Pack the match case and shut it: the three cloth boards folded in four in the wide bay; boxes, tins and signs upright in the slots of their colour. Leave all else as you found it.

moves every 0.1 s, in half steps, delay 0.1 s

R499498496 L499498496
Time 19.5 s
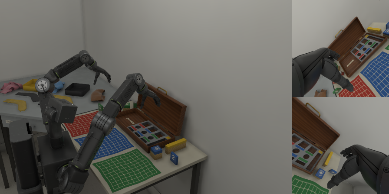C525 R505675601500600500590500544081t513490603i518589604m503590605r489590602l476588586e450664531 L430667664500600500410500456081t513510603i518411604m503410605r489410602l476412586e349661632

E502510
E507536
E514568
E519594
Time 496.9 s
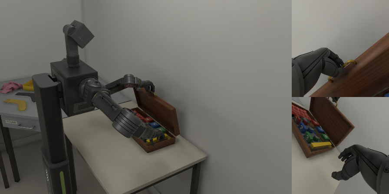C525 R515721579514597519555476580044t512511605i518568605m503568605r490568603l477569592e480641493 L508690678540588525425547454002t513468604i518453605m504453605r490452602l477456592e409696683

L448514470503500492500e458532480
L449516471502500494500e456538469
L450518470503500495500e452540456
L452520471504500493500e449542447
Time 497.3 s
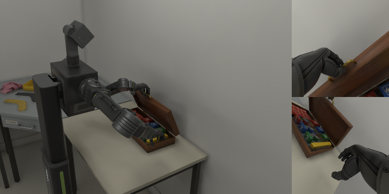C525 R515721579514597519555476580044t512511605i518568605m503568605r490568603l477569592e480641493 L501693673544586527427551455002t513468604i518453605m504453605r490452602l477456592e401702678

L452522471504498493500e445540442
L451524473503498492500e441538440
L453526474503500492500e438534438
L454528475503500492500e437530439
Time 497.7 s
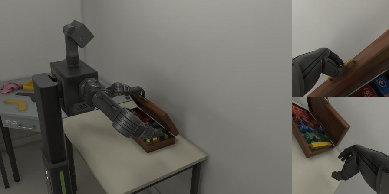C525 R515721579514597519555476580044t512511605i518568605m503568605r490568603l477569592e480641493 L494696669547584529429555456002t513468604i518453605m504453605r490452602l476456592e394707671

L455530473504500493500e438522452
L457532474504500493500
L459534475504500493500
L459536475503500492500t502487495
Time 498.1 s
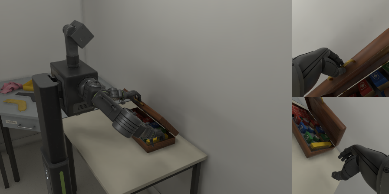C525 R515721579514597519555476580044t512511605i518568605m503568605r490568603l477569592e480641493 L487702665550581531431559458002t513467604i518453605m504453605r490452602l476456592e381711662

L460538476503500492500l501500499
L462540477503500492500
L462542477503500492500
L464542479503500492500
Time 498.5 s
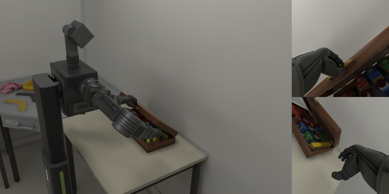C525 R515721579514597519555476580044t512511605i518568605m503568605r490568603l477569592e480641493 L482708661553578533434562459002t513467604i518453605m504453605r490452602l476456592e374712660

L466544480504500493500l501500500
L467546481503500495500
L469548482503500495500
L471548483503500492500e467494492
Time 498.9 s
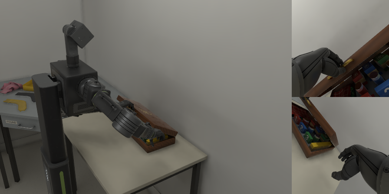C525 R515721579514597519555476580044t512511605i518568605m503568605r490568603l477569592e480641493 L477715658556575535436566460001t513466604i518453605m504453605r490451603l477455592e366711657

L472548484503500492500
L474550485503500492500
L476550486504500493500
L479548488504500493500m500503498
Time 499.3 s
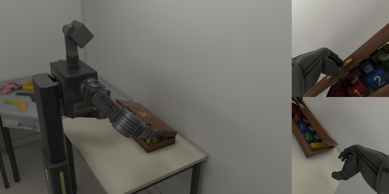C525 R515721579514597519555476580044t512511605i518568605m503568605r490568603l477569592e480641493 L473723656559572536439569462000t513466604i518453605m504453605r490451603l477455592e361711656

L481544490
L484542492502500494500l500501500
L486540493502500494500
L487538494t503489496
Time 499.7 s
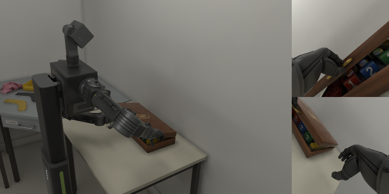C525 R515721579514597519555476580044t512511605i518568605m503568605r490568603l477569592e480641493 L470732654562569538441572464000t513466604i518453605m504453605r490451603l477454592e358710655

L489536495502500497500
L489532495502500497500
L492528494502500497500
L493526496501498496500
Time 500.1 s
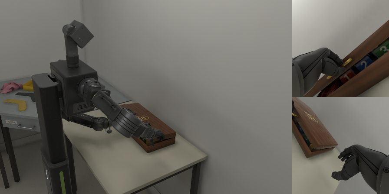C525 R515721579514597519555476580044t512511605i518568605m503568605r490568603l477569592e480641493 L469737654563567539443574465000t513466604i518453605m504453605r490451603l477454592e358710655

L494522498501498496500
L494520498
L494518498
L496516499501500498500
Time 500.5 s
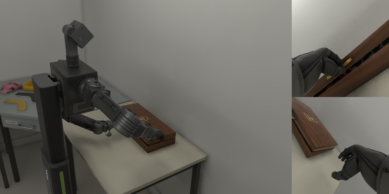C525 R515721579514597519555476580044t512511605i518568605m503568605r490568603l477569592e480641493 L469741653564566540444576465000t513466604i518453605m504453605r490451603l477454592e359710655

L496514499
L496512499
L496508499499500497500
L497506501
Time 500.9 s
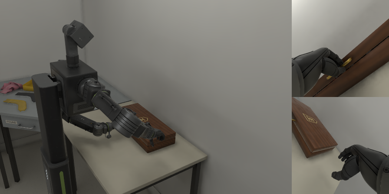C525 R515721579514597519555476580044t512511605i518568605m503568605r490568603l477569592e480641493 L468744653565565540445576466000t513465604i518453605m504453605r490451603l477454592e360711655

L497504501l500502499
Lr500502499
Li499505499m500504499
hold
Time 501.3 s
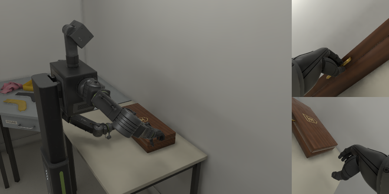C525 R515721579514597519555476580044t512511605i518568605m503568605r490568603l477569592e480641493 L468745653565564540445577467000t513464603i518453606m503454605r490451602l476453592e360711655

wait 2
Lt501495498i500503499m500501499r500501500l500501500
L497500501t500499500i501500500m500499500r500501500l500501500
L497498501t500501500i500499500r500499500l500499500
hold
Lt500501500i499500500m500500499l500499500
Lt500502500i500498500m500498500r500498500l500498500
Lt500508500i500493499m500493500r500494500l500492500
Lt500508500i500494499m500492500
Lt500507501i500496500m500495500r500498500l500493500
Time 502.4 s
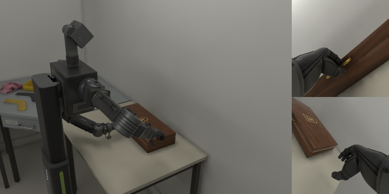C525 R515721579514597520555476580044t512511605i518568605m503568605r490568603l477569592e480641493 L468745653565564540445577466006t513468604i517450606m503450605r490448603l476450592e360711655

Lm500499500l500498500
Li500501500
Lt500503500i500499499m500499500r499498499l500498500
hold
Li500498500
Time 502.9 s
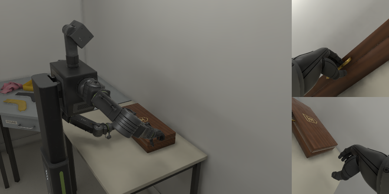C525 R515721579514597520555476580044t512511605i518568605m503568605r490568603l477569592e480641493 L468745653565564540445577466017t513475605i517446605m503446605r490446602l477443592e360711655

Lr500499500
Lt500502500i500497500m500497500r500498500l500498500
Lt500502500i500498500
Lm500498500
hold
L497498501t500501500i500499500r500499500
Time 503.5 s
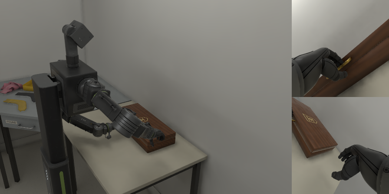C525 R515721579515597520555476580044t512511605i518568605m503568605r490568603l477569592e480641493 L468745653565564540445577466025t513479604i517442605m503442605r489442602l477440592e360711655

L492492497
L487486494t500501500m500499500l500499500
L482482491
L479482491t500501500r500499500
L479482488500500500500
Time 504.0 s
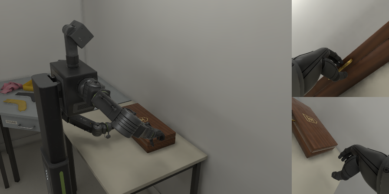C525 R515721579515597519555476580044t512511605i518568605m503568605r490568603l477569592e480641493 L467743652565564540445576466026t512480604i517441605m503441605r489441602l477439592e359710655

L479482488t500501500i500499500l500499500
L481482490
L481482490
hold
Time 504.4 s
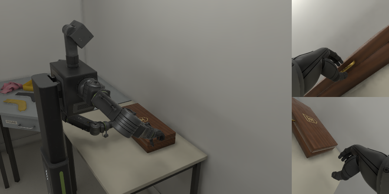C525 R515721579515597520555476580044t512511605i518568605m503568605r490568603l477569592e480641493 L464740650565565540445576466028t512481604i517441605m503441605r489440602l477438592e356709654

hold
hold
hold
hold
hold
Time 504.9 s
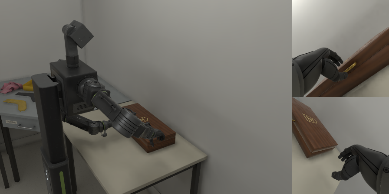C525 R515721579515597520555476580044t512511605i518568605m503568605r490568603l477569592e480641493 L463739649565565540445576466028t512481604i517440605m503441605r489440602l477438592e354709654

hold
L499502502
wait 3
L483488508498504503500t500502500i500498500m500498500r500498500l500498500
L470478513496508507500t500503500i500497500m500497500r500497500l500497500
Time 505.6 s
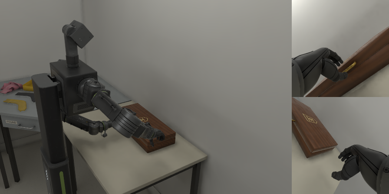C525 R515721579515597520555476580044t512511605i518568605m503568605r490568603l477569592e480641493 L463739649565564540445576466028t512481604i517440605m503441605r489440602l477438592e354709654

L459470519496512509500t500504500i500496500m500496500r500496500l500496500
L458466520496512509500i500498500l500498500
L456464519496512509500t500504500i500497500m500496500r500496500l500497500
L456464519494512508500r500498500
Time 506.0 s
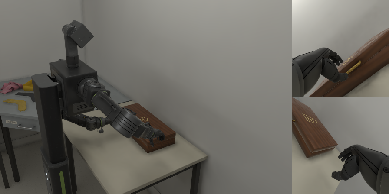C525 R515721579515597520555476580044t512511605i518568605m503568605r490568603l477569592e480641493 L457734652564569534439572468035t512484604i518437605m503437605r489436602l477435592e346704660

L455464521493512510500t500504500i500496500m500496500r500496500l500496500
L457464522495512511500i500498500m500498500r500498500l500498500
L458468527495514511500t501504500i500496500m500497500r500496500l500496500e465452563
L459472533496514509500t501502500i500498500r500498500l500498500e469448573
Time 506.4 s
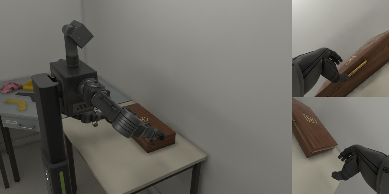C525 R515721579515597520555476580044t512511605i518568605m503568605r490568603l477569592e480641493 L450729654562573528433568469042t512488604i518433605m503433605r489433602l477431592e340699666

L460476538496514509500t500503500i500497500m500497500r500497500l500497500
L462476540498514511500t500502500
L462476540498516511500t500503500i500497500m500497500r501497500l500497500
L462476540497516512500l500499500
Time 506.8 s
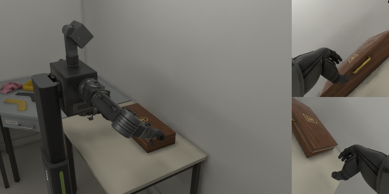C525 R515721579515597519555476580044t512511605i518568605m503568605r490568603l477569592e480641493 L444725660560577521427563474048t513491604i518430605m503430605r489430602l477428592e335690679

L461476541495514511500t500503500i500497500m500497500r500497500l500498500
L463478538496514509500
L473484526497510508500t500502500i500498500
L485490512l500499500
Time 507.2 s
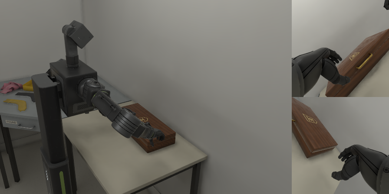C525 R515721579515597519555476580044t512511605i518568605m503568605r490568603l477569592e480641493 L437721667556582514421557480055t513494604i518427605m503427605r489427602l477425592e332673693

hold
L497498501
hold
hold
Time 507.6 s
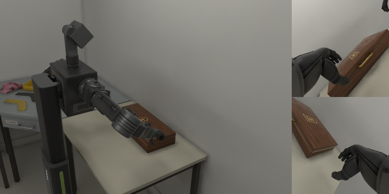C525 R515721579515597519555476580044t512511605i518568605m503568605r490568603l477569592e480641493 L436720668555583512419556481056t513495604i518426605m503427605r489426602l477424592e332672694

hold
hold
hold
hold
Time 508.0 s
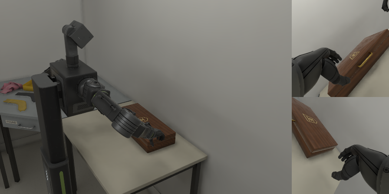C525 R515721579515597519555476580044t512511605i518568605m503568605r490568603l477569592e480641493 L436720668555583513419556481056t513495604i518426605m503427605r489426602l477424591e332672694

hold
hold
hold
hold
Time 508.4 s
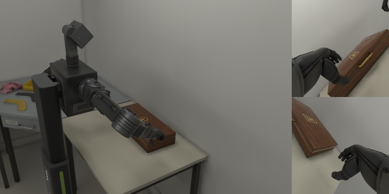C525 R515721579515597519555476580044t512511605i518568605m503568605r490568603l477569592e480641493 L436720668555583513419556481056t513495604i518426605m503427605r489426602l477424591e332672694

done
